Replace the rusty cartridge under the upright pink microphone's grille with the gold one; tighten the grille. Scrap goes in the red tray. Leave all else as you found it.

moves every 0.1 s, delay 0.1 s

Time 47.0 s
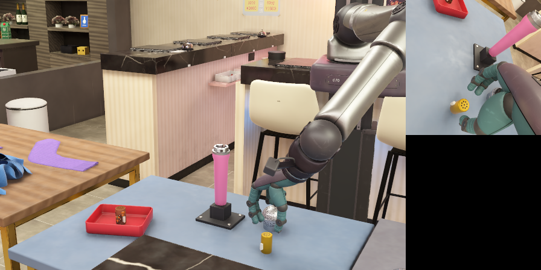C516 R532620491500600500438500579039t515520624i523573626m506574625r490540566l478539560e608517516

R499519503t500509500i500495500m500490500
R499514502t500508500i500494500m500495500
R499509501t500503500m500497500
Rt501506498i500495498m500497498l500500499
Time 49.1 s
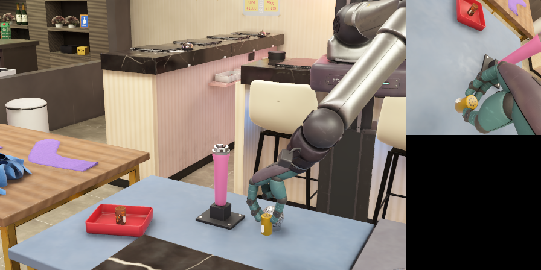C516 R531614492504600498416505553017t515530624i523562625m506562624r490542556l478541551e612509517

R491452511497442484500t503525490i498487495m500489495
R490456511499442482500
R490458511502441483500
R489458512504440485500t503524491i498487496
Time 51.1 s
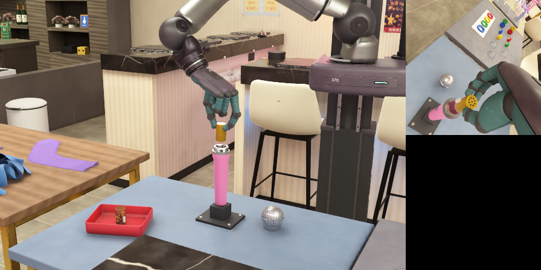C516 R508577532500600500590500457016t515531623i524562625m507562625r490543556l478541551e525484606

Rt502516495i498491497m499492497
R502501501
hold
Ri499491497
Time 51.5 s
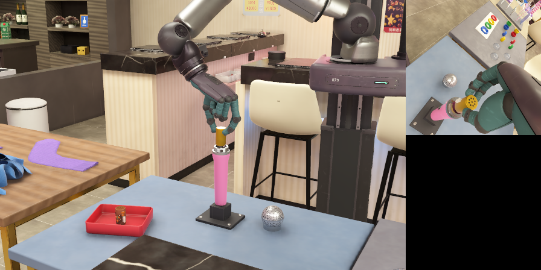C516 R508579532500600500591500459017t515530624i523562625m506561625r490543556l478541551e524486605

hold
R502499501
R503499500
R503499500
R503499500
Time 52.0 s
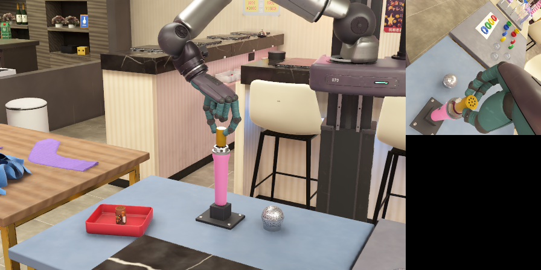C516 R508579532500600500591500459017t515530624i524562625m506561625r490543556l478541551e524486605

hold
hold
R501499501499500500500
R500499502499499499500
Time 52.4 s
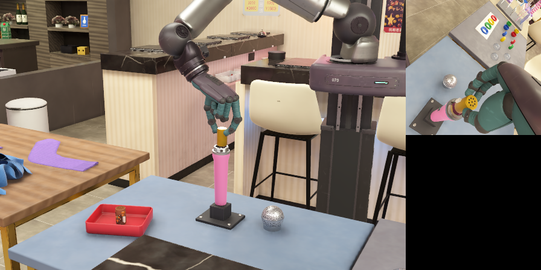C516 R508579532500600500591500459017t515530624i524562625m506561625r490543556l478541551e524486605

R500499502498498499500
R500501502
R500503502
R501505501
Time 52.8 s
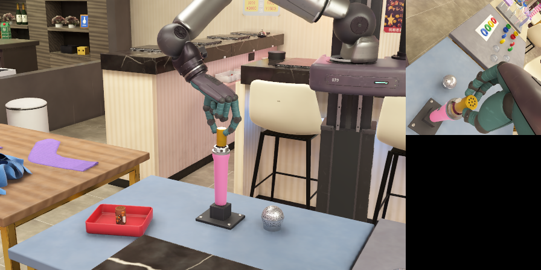C516 R508579532501600499592498460017t515530624i524562625m506561625r490543556l478541551e524487605

R501506501
R501507501
R501508501
R501508501
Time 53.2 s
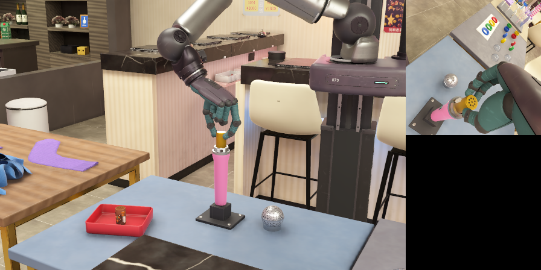C516 R508582532501600499592498460017t515530624i524562625m506561625r490543556l478541551e523488605

R502506500
R502504500t502518494i498490497m500492496
Rt502521493i498489497m500491496
R501502501t502523492i498488496m500489495
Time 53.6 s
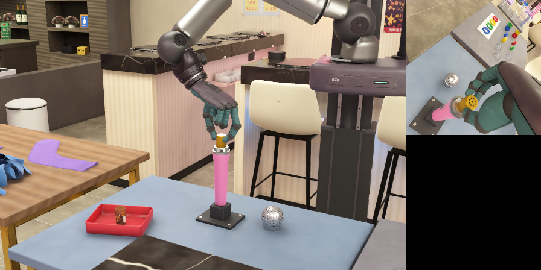C516 R508583532501600499592498460016t515530624i524562625m506561624r490543556l478541551e523489605

Rt502525491i498487495
Rm499489495
Rt502519494i498490497m499492497
Rt501506498i499497499m500497499
R501500500t500499500i500501500m501501500
Rt500497500i500503500m501503500
R501499500t500495500i500505500m500505500
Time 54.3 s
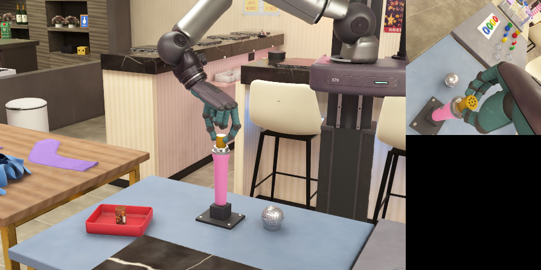C516 R508584532501600499592498460018t515529624i524563625m506562625r490543556l478541551e522490605

R502495501t500494500i500508500m500508500r500500503l500500503
R502489501501500501500t500496500i500506500r500499504l500499503
R501485501i500503500r500498507l501498506
R499484502t500500501m500501501r500499504l500499503
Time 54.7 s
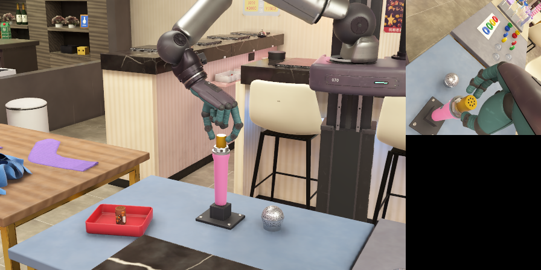C516 R508582532501600499592499460032t515523624i524570625m507570625r490542558l478541553e523489605

R493488504r500501503l500500503
R488492507r500500502l500500502
R487498507r500500502
R491503505
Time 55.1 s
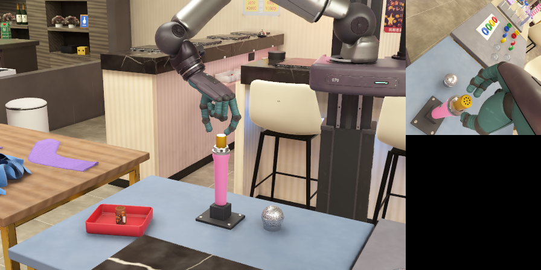C516 R506578533500600500592500460033t515523625i524571625m507571625r490542563l478540557e524487605

R496506503r500499501l501500501
R500508501r500499501
R501508501r500499501
R501509501500500501500l500499501
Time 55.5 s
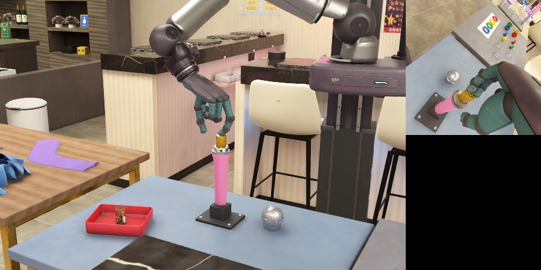C516 R503580534501600500592499460032t515523625i524570625m507570625r490541565l479540559e523489605

R501510501r500500501
R501510501m499501501
R500511501i500501501m499502501
R500509501i500502502
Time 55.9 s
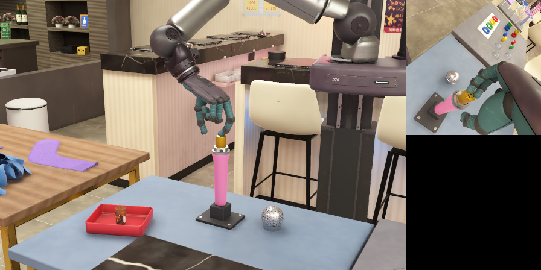C516 R503580534501600499592499460030t515523625i524569624m506569624r490540566l479539560e523489605

R499502501m500503502
R500495501i500503502m500504502
R504488499
R509482497
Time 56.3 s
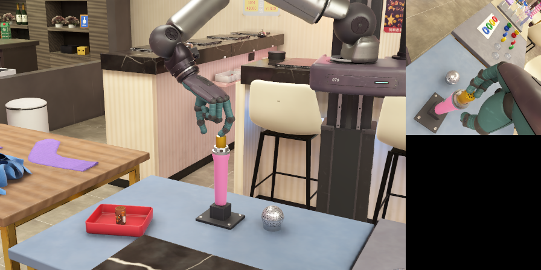C516 R503580534501600499592499460032t515523625i524570626m506571626r490540566l479539560e523489605

R511481496m500499500
R511486497i500499499m500498499
R507492499
hold
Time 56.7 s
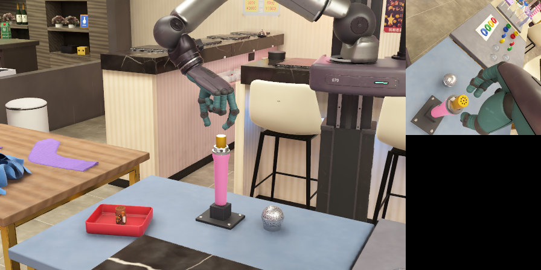C516 R506575533500600500592500460033t515523625i523571626m506571626r490540566l479539560e525484605

hold
hold
R506491499500500501500t500495500i500506500m500506500
R512483497501500502500t500483500i500518500m500518500
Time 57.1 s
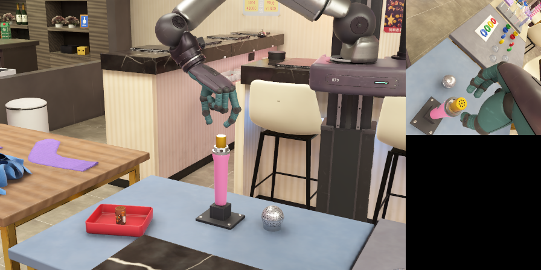C516 R506574533500600500592500460032t515523625i523570625m506570625r490540566l479539560e525484605

R527475491502500504500t500478500i500522500m500522500
R542476486503500506500e519469497
R556487481504500509500
R563503479504500511500
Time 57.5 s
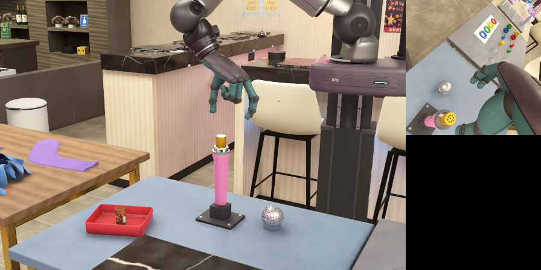C516 R516566529495600502592506460075t514502625i524592625m506592625r490540566l479539560e529476605

R561525479505499513500
R554544482505500513500
R542559486506500514500
R532567490505500514500
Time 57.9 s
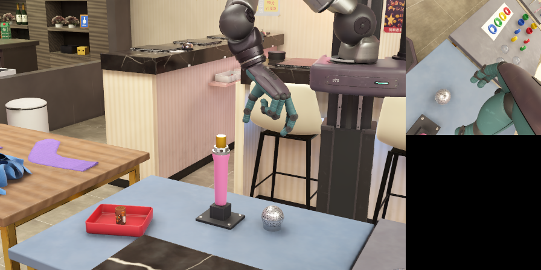C516 R535576522480597509590522461078t514500625i524593625m506593625r490540566l479539560e536468596

R523572493505500514500
R516573496504500513500
R511569498504500511500
R507561499503499509500
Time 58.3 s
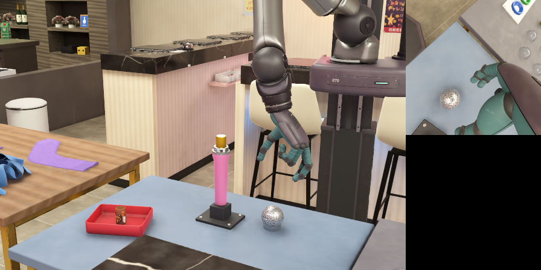C516 R542601519464592516584539463078t514500625i524593625m506593625r490540566l479539560e537473577

R504548500502499507500
R503534500501500505500
R501519501
R501508501500500501500
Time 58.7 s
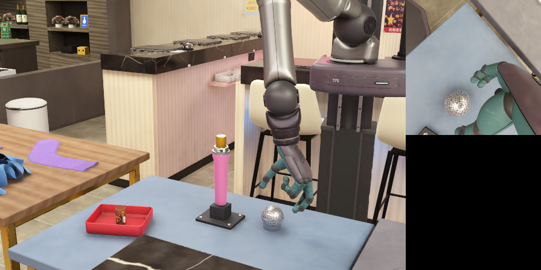C516 R543617519457588518581547465078t515500625i524593625m506593625r490540566l479539560e538482562

hold
hold
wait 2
R500499500
hold
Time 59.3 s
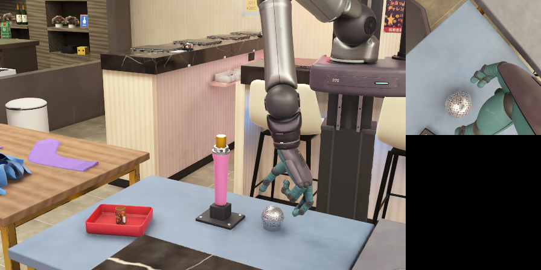C516 R543618519457588518581547465078t515500625i524593625m506593625r490540566l479539560e538483560

hold
R500499501
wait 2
R499504502t500504500i500495500m500495500
R498509502
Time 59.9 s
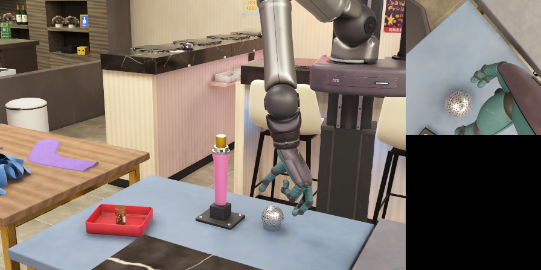C516 R543618519457588518581547465078t515500625i524593625m506593625r490540566l479539560e538483560

R496517503i500495500m500495500
R495522503t500503500i500495500m500495500
R495523503t500503500i500495500m500495500
R495521503t500503500i500495500m500495500
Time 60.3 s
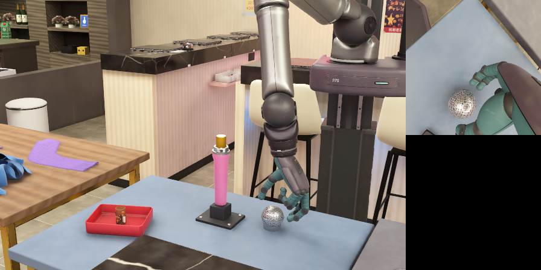C516 R541624520457588518581547465066t515505625i523586625m506586625r490540566l479539560e537487559

R497515503t500503500i500495500m500495500
R498510502t500503500i500495500m501495500
Rt500504500i500495500m501495500
R500502501t500504500i500495500m500495500
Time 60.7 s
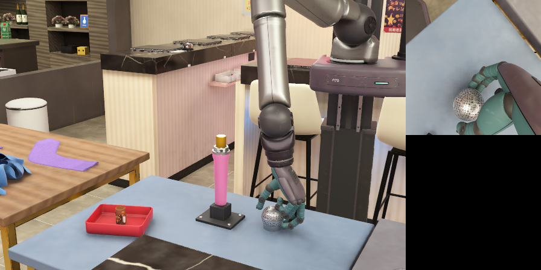C516 R540629520457588518581547465056t515508625i523580625m506580625r490540566l479539560e535492558

Rt500504500i500495500m500495500
Rt500504500i500495500m500495500
Rt500504500i500495500m500495500
Rt500501500i500499500m500499500
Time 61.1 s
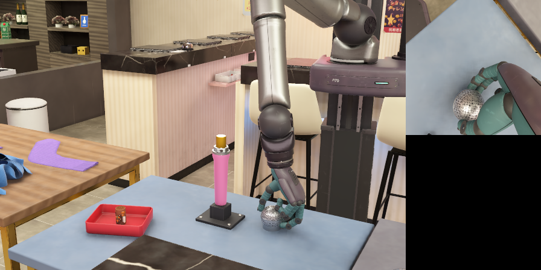C516 R540630521457588518581547465048t515511625i524574625m507575626r490540566l479539560e535493558

Rt501508499i500498499m500497498r500500499l500501499
Rt501515498i499495499m500494498r500500497l501500497
Rt501519497i499492498m500492497l501500497
Rt501517498r500500497l501501497
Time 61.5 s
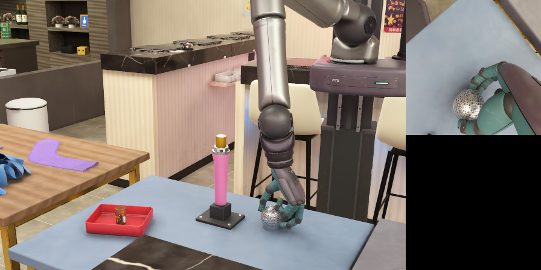C516 R540630521457588518581547465046t515514624i523574625m507574625r490540564l479539558e535493558

Rt501518497i499490498m499489497r500500497l501500497
Rr500500497l501500498
Rr500500497l500500498
R501497501
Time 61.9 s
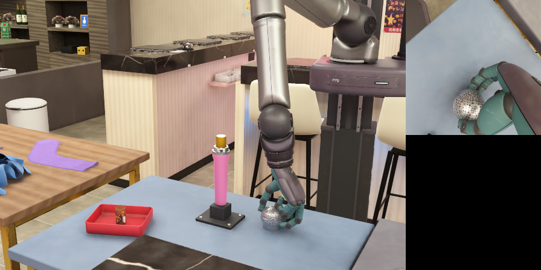C516 R540630521457588518581547465045t515514624i523573625m506574625r490540561l479539555e535493558

R501488501500499500500m500490498r500501497l500500498
R500475501500497500500
R500459501500492500500l500501498
R499446502500486500500r499501498
